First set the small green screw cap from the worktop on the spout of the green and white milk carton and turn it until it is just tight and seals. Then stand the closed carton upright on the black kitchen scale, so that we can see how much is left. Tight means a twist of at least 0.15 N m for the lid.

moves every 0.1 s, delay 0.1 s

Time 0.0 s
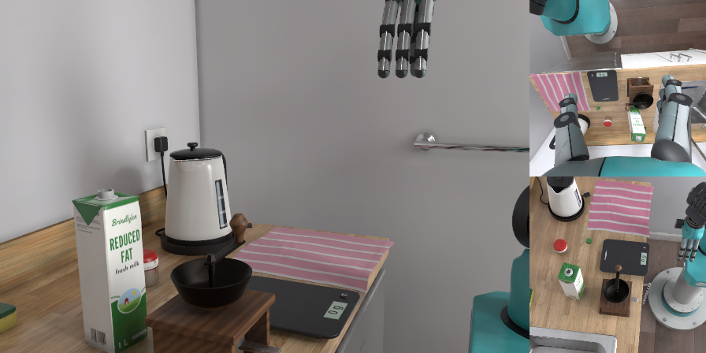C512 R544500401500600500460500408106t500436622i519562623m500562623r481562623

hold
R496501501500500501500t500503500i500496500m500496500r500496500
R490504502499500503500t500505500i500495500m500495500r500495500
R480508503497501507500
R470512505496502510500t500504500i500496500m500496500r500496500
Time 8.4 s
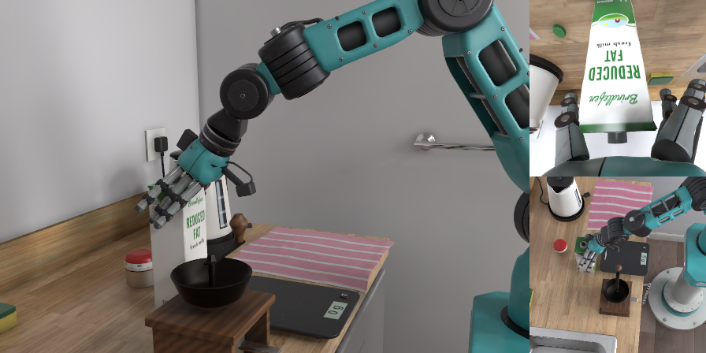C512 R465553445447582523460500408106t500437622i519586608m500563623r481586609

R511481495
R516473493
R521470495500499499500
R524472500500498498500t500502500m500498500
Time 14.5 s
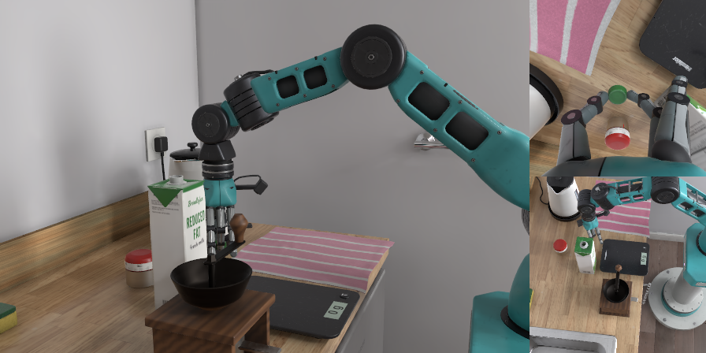C512 R479575479499600500521500402023t500480622i519574618m500518623r481569620

R504458487500483501500
R499460481500482501500
R496461477500482500500
R494461474501482500500i500504497r500501499
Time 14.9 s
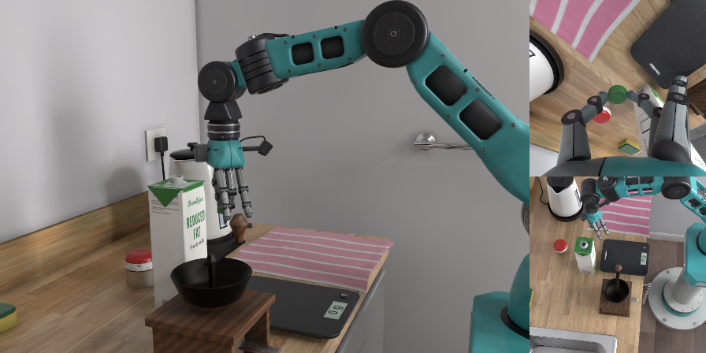C512 R480557473498600500546501411023t500480622i519574618m500518623r481572619

R494462474501482500500
R493464474500481500500
R491467473500481500500
R487474472500482501500t500505498m500492498
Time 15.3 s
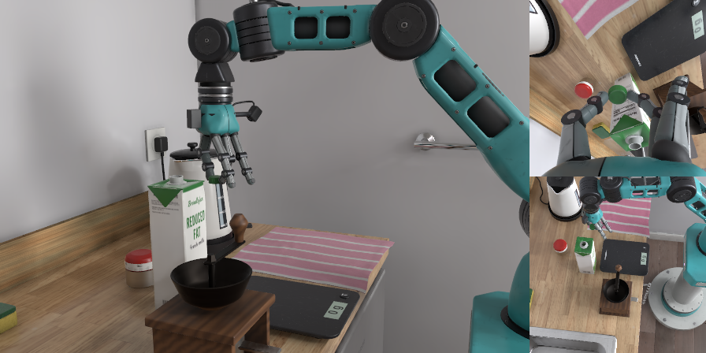C512 R478541462498600500568502427023t500480622i519575618m500518623r481573618

R481481471500482501500r500499501
R477490473501483500500t500506498i500503498r500498501
R475497473501484500500m500491497r500497501
R479500478500488500500t500507498i500501499m500489496r500497501
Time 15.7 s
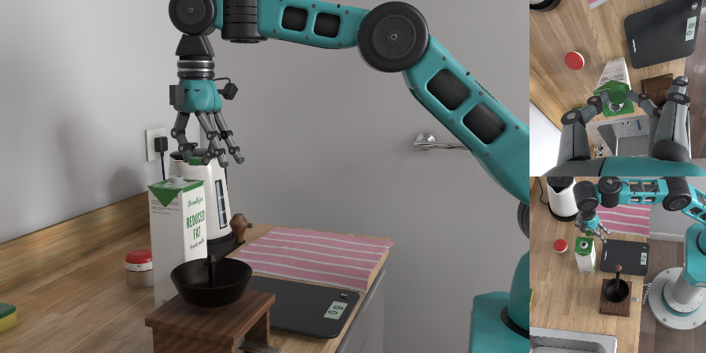C512 R471534451497600501583503445023t500480622i519575618m500518623r481572619

R485501484500492500500r500496502
R491501492500495500500i500499501
Rr500497502
hold
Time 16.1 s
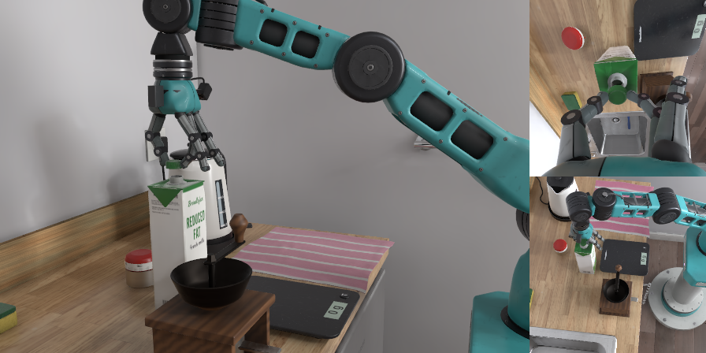C512 R464534444497600501590503457022t500480622i519573619m500518623r481568621

hold
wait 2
R501502501
R501504502500500499500
R502507503499500498500
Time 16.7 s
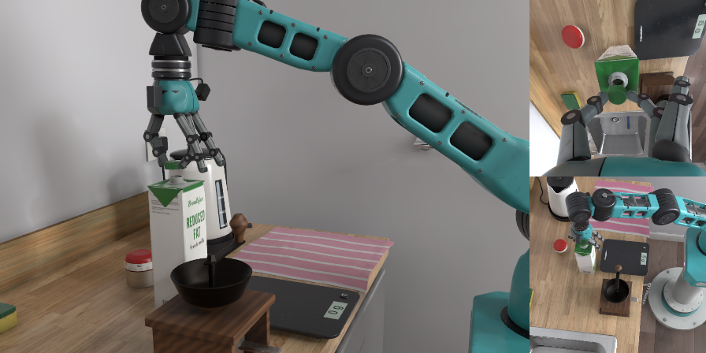C512 R464535445497600501590503457022t500480622i519575618m500518623r481566622

R502510504499500498500
R502508503500500499500
R500507501
R500505500
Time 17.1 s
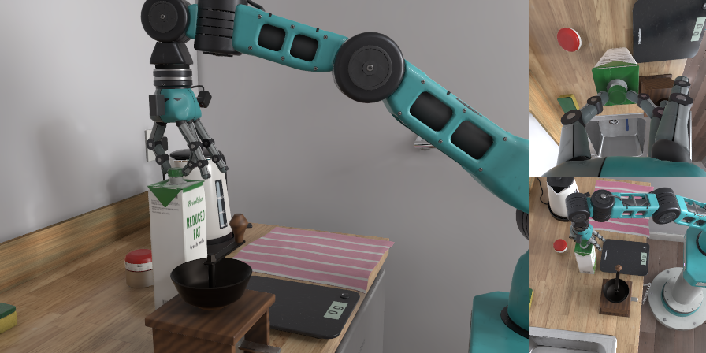C512 R465538446499600500590500457022t500480622i519575618m500518623r481566622

R500504500
hold
Rt500506498m500491498
R500500500500500499500t500508498m500490497
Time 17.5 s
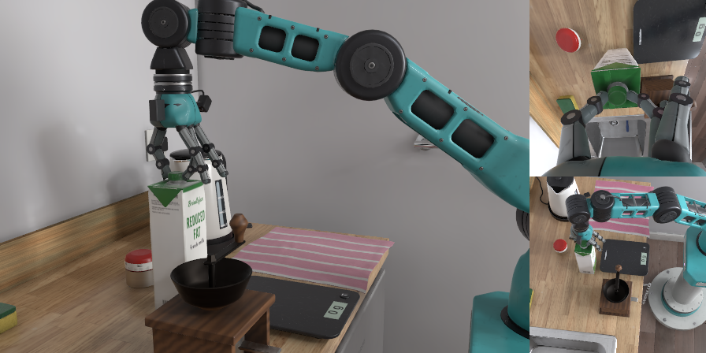C512 R465539446499600500590501457022t500480622i519575618m500517622r481566622

Rm500488496
R500501500t500510497m500487496r500499500
R500501500500503500500t500509497m500488496
R500501500500520500500t500514495m500481492r500501499
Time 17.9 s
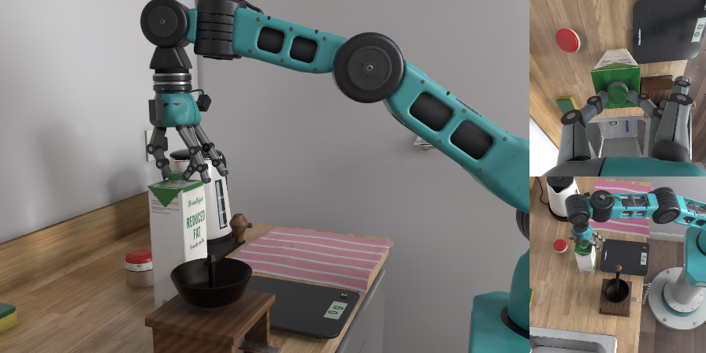C512 R465539446500600500590500457022t500480622i519575618m500517623r481566622

R500501500500538500500t500518493m500475488
R500501500500548500500t500517494m500476490r500501500
R500501500500549500500t500515494m500478490r500499500
R500501500500549500500r500499501
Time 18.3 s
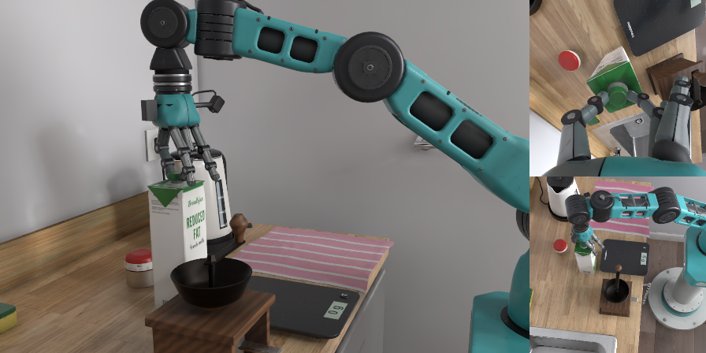C512 R465539446500600500561500421021t500481621i519575618m500517622r481567621

R500500500500549500500
R500500500500549500500
R500501500500550500500r500499500
R500501500500550500500
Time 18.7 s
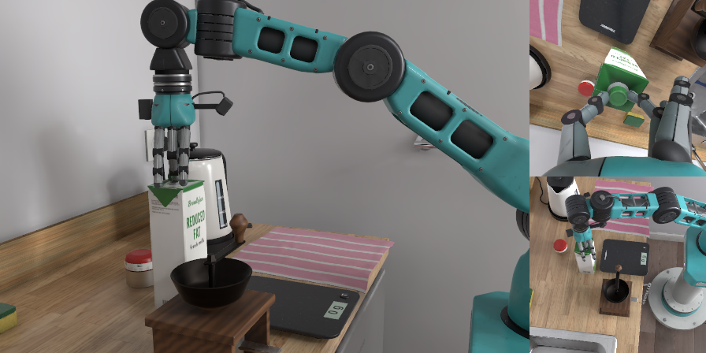C512 R465540446500600500485500401021t500482621i519575618m500517622r481566622

R500501500500550500500t500516494m500476489
R500501500500549500500t500519492m500471485
R500501501500549500500t500522490m500467482
R500501501500549500500t500525487m500463477
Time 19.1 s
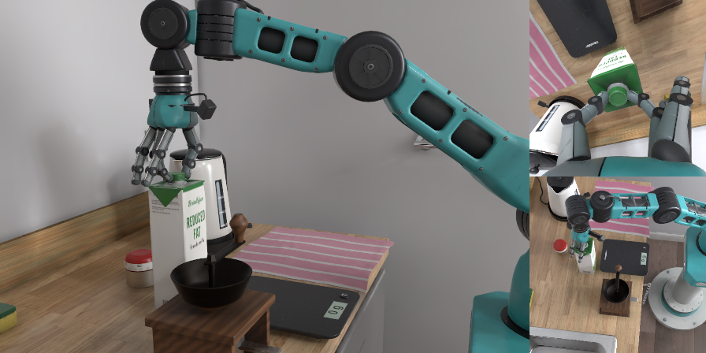C512 R465540446500600500429500430021t500482621i519575618m500517622r481565622

R500501500500550500500t500529484m500459472
R500501500500549500500t500530483m500457469
R500500500500550500500t500527486i500499501m500460474r500499501
R500500500500550500500t500524488m500463477
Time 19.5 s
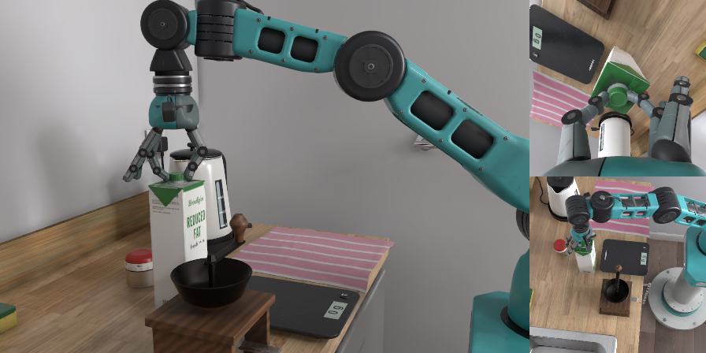C512 R465540446500600500400500503020t500482621i519575618m500517622r481565622

R500501500500549500500t500521491m500467482
R500501500500549500500t500518492m500471485
R500501500500549500500t500517494m500473487
R500502500500550500500t500517493
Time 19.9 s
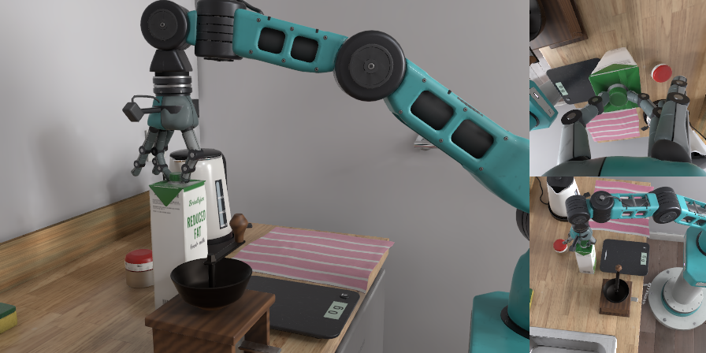C512 R465540446500600500427500569020t500482621i519573619m500517622r481564623

R500502500500550500500
R500501500500546500500t500521491m500469483r500501499
R500501500500529500500t500524489i500502499m500465480
R500501500500511500500t500526486m500462475
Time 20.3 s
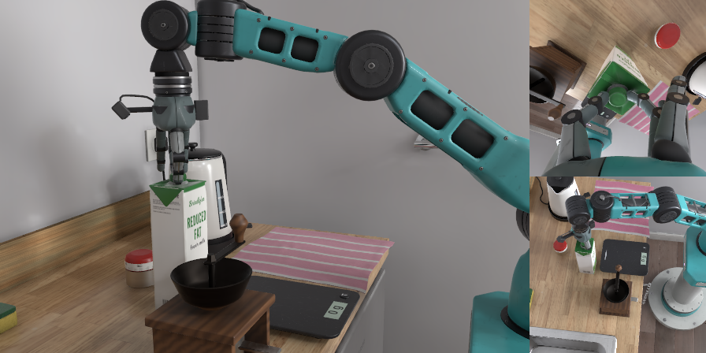C512 R465540446500600500486500599020t500482621i519573619m500517622r481564622

Rt500529484m500459471
Rt500530483m500458470
R501501500t500525487i500499501m500463477r500498501
R501503500t500519492i500497502m500470485r500495502
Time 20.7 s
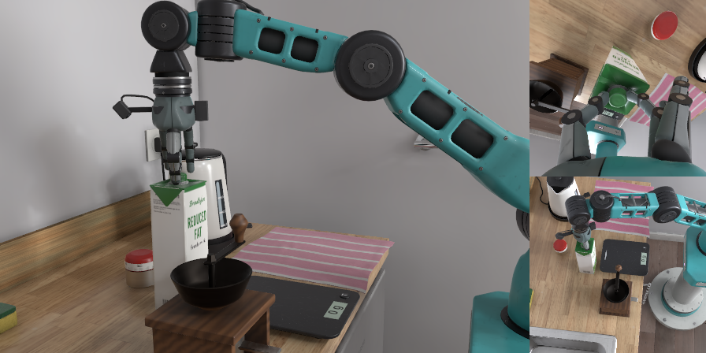C512 R464540446500600500491500600019t500482621i519574618m500516622r481565622

R500506500500501500500t500517494i500498501m500474488r500497502
R500508500500509500500t500520491m500469484r500499500
R500510500499517499500t500523489i500502499m500466480r500502499
R500511500499520499500t500526487m500462476
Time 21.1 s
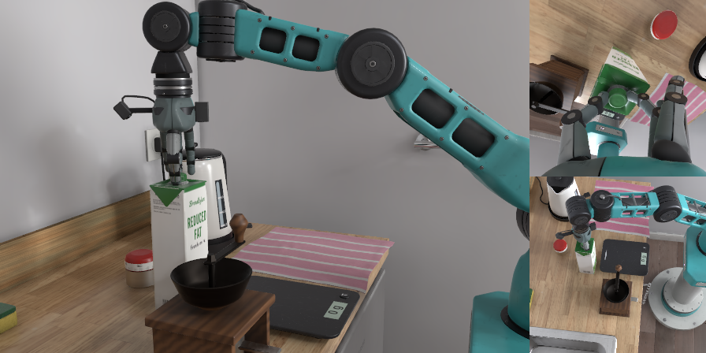C512 R465541446499600500499500600020t500482621i519570621m500516622r481562623

R500511500500521499500t500529484m500460472r500503499
R500511500500522499500t500530483i500503498m500459471
R500511500500522499500
R499511500500522499500
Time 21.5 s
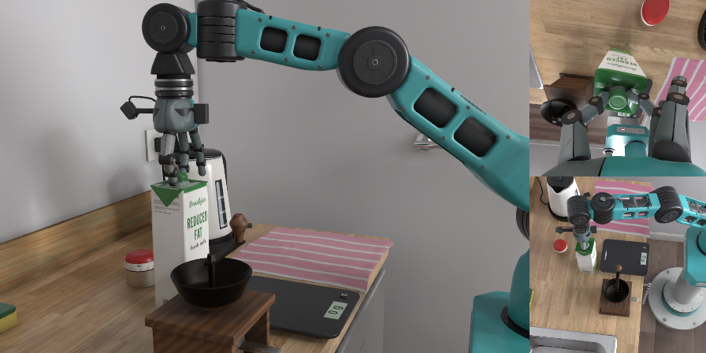C512 R465541446499600500526501597019t500483620i519573619m500516621r481565622

R499511499500521499500
R499512499500516499500
R498511498500510499500
R497511498500508498500
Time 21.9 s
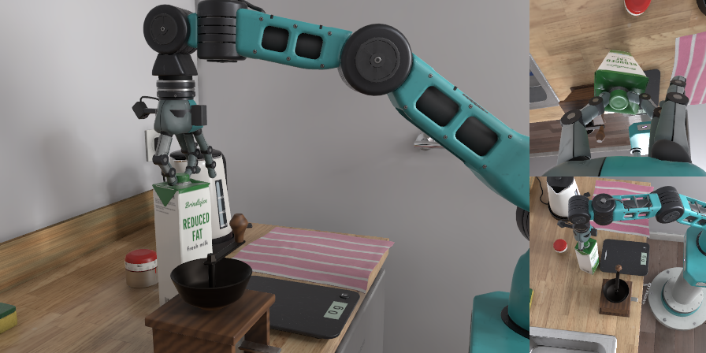C512 R465542446499600500553501585018t500484620i519573619m500517620r481565622

R497510499500507498500
R496510499500507499500
R496510499501508499500
R497510499501508499500
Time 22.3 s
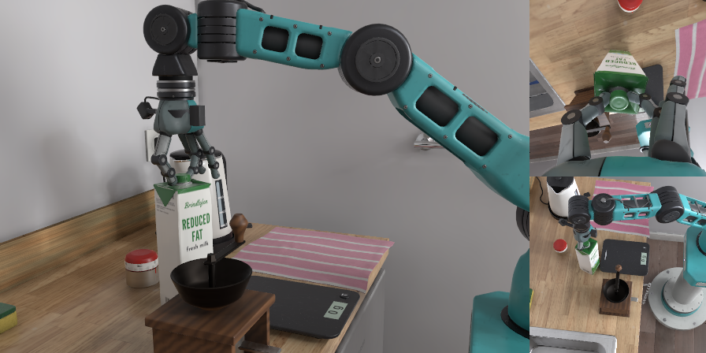C512 R465542446499600500561501579018t500484620i519573619m500517620r481565622

R497511499500508499500
R496510499500508499500
R496511499500507499500
R497511500500507499500
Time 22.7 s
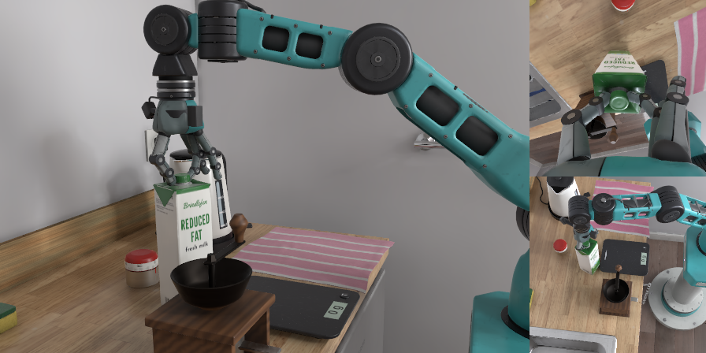C512 R465542446499600500569501573018t500484620i519573619m500517620r481565622

R497511500500507499500
R497510500500505499500
hold
hold
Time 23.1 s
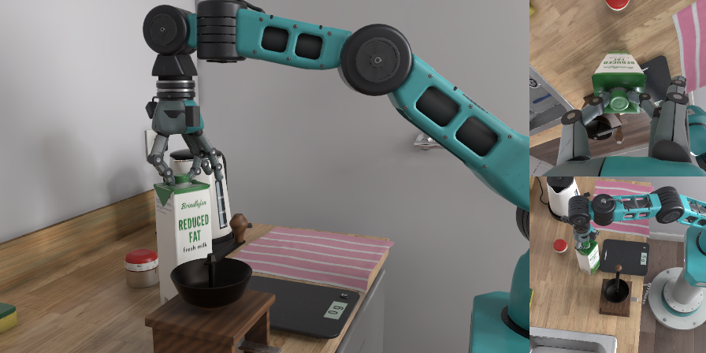C512 R465542446499600499574501567018t500484620i519573619m500517620r481565622

R499500500500500500500
hold
R499502500
hold
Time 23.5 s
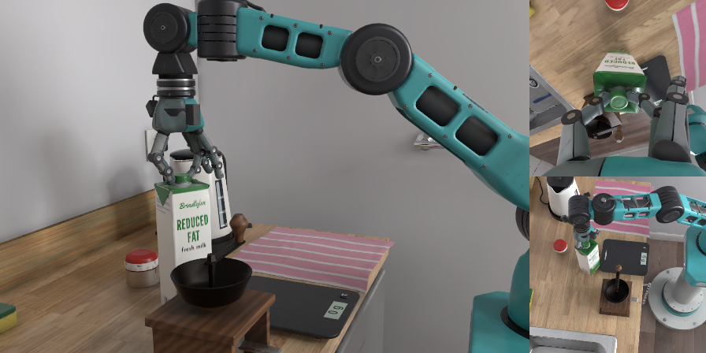C512 R466541446499600499574501567018t500484620i519573619m500517620r481565622

hold
R499501500t500516494i500501499m500476490
Rt500501500i500501500m500499500
R499500500500499500500t500499500m500500501
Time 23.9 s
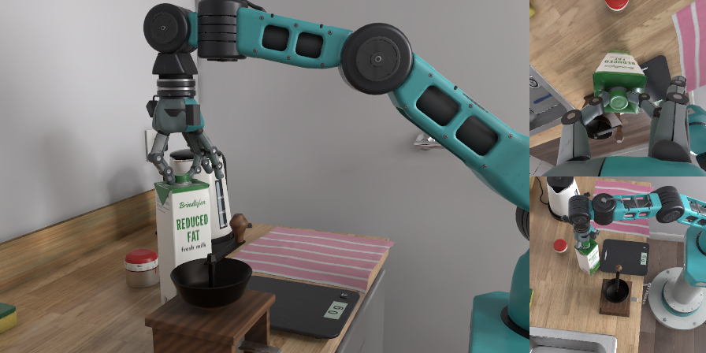C512 R466541446499600499574501567019t500483620i519572620m500517621r481565622

R499499499500497501500i500501499
R499499500501492502500t500500499m500499500
R500499499501487503500t500499500m500500499r500501499
R501499499501484503500t500497500i500499501m500501499
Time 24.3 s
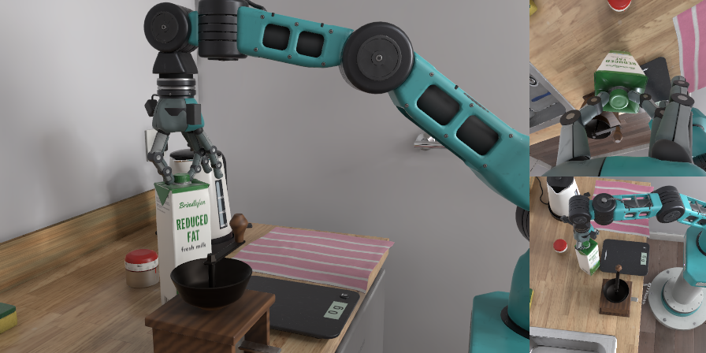C512 R465541446498600500571502571023t500481620i519572619m500519622r481565622

R502499499501483504500t500497500
R502499500502485504500i500499501r500501500
R502499499502487503500t500499500i500501499
Ri500503498r500503499
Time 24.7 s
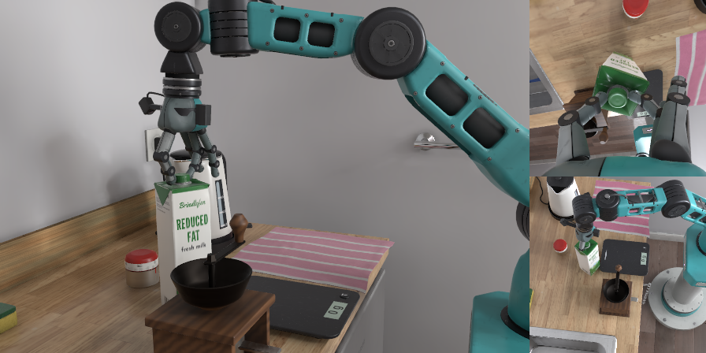C512 R466541445492600502550503586027t500478620i519572619m500520621r481566621

R501499500500498500500t500499500i500506496m500501501r500506497
R500500500t500498501i500507495m500502502r500511493
Rt500497501i500510492m500503502r500513492
Ri500507495r500512492
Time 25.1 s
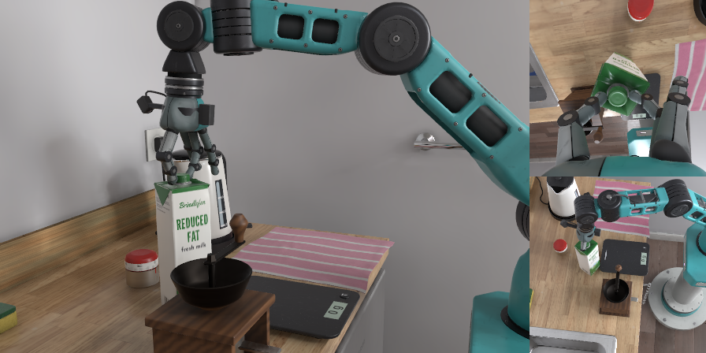C512 R466541445492600502547503588029t500478621i519575618m500522622r481572619

Ri500507495r500509494
Rm500501500r500505496
Rt500499500r500503497
Ri500503497
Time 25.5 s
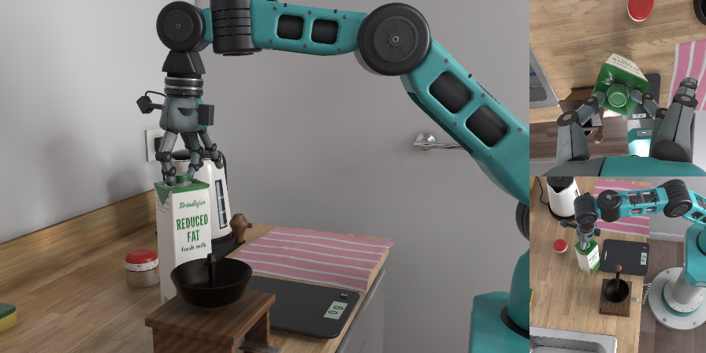C512 R466541445492600501547503588033t500476621i519582613m500524623r481585610

Ri500503497r500503498
Ri500503497
R499500499i500502498r500503497
Ri500502498r500501499
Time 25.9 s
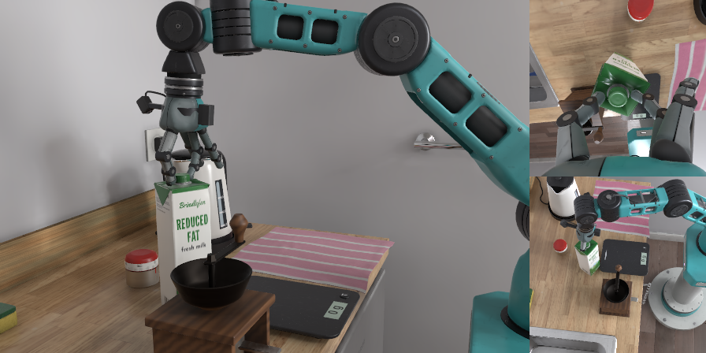C512 R466541445492600501547503588034t500475621i519581613m500524623r481585610

hold
hold
Ri500504497
R501499500t500501500i500506495m500499500
Rt500504500i500506495m500495500
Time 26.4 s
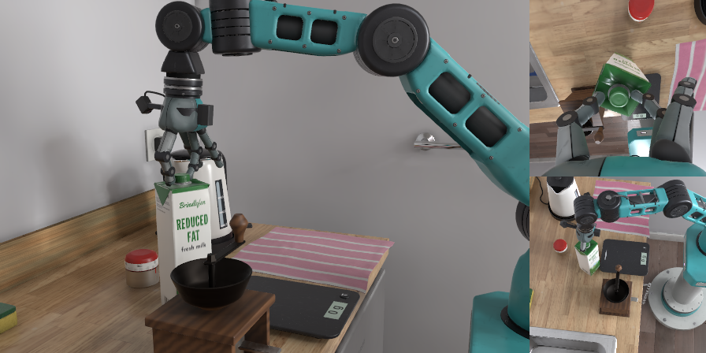C512 R466541445492600501547503588034t500475621i519582612m500524623r481586608

Rt500508500m500492500
hold
Rt500507498i500500499m500488496r500498502
Rt500517493i500497502m500472486r500495504
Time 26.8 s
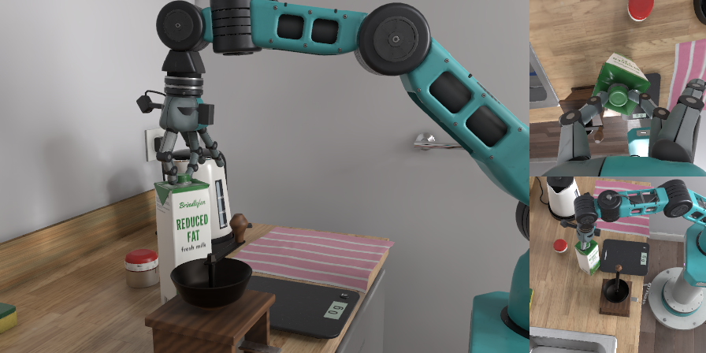C512 R466540445492600501547503588023t500481621i519585609m500519623r481586609

Rt500527485i500495504m500459472
Rt500529484i500495504m500459471r500495504
Rt500530483i500495504m500458471r500495504
Ri500495504r500495504
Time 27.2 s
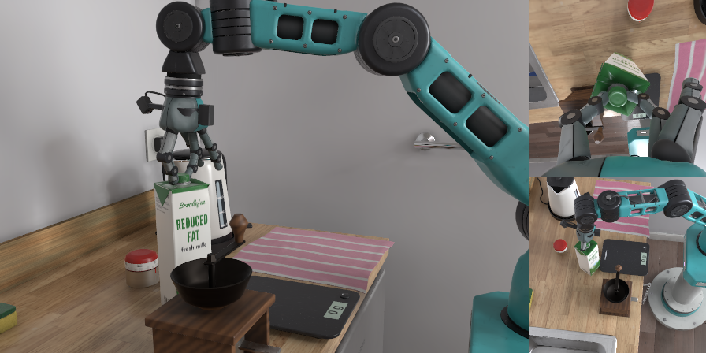C512 R466541445492600502547502588020t500482621i519581613m500517622r481581613

Ri500494504r500494504
Ri500494504r500494504
Ri500494504r500494503
Ri500494503r500495503
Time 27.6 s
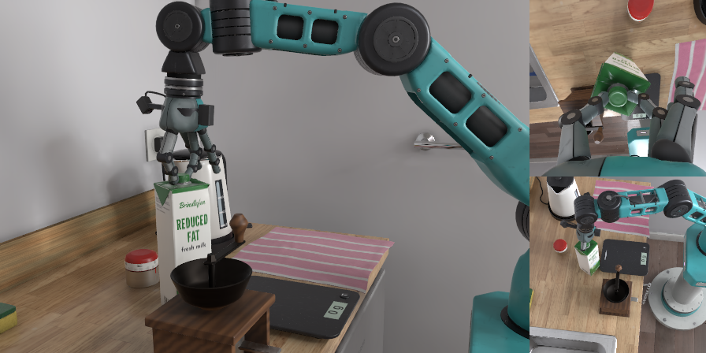C512 R466541445492600502547502588020t500482621i519574617m500517622r481574618

Ri500495503r500495502
R500498500i500496502r500495502
Ri500496502r500496502
R500498500
hold
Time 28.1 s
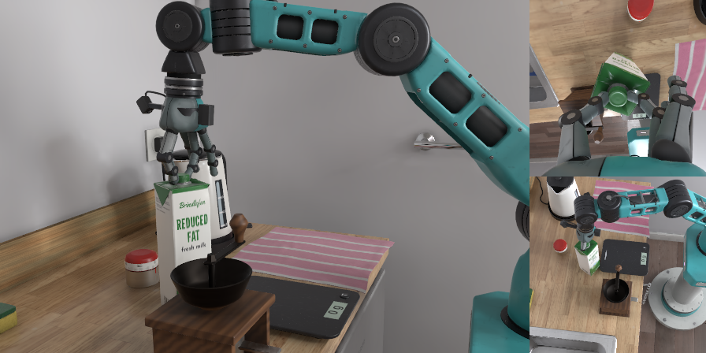C512 R466541445492600502547502588020t500482621i519566622m500517622r481567621

hold
R500499500
R500502500
R500505500
R500507500
R499509500499502500500
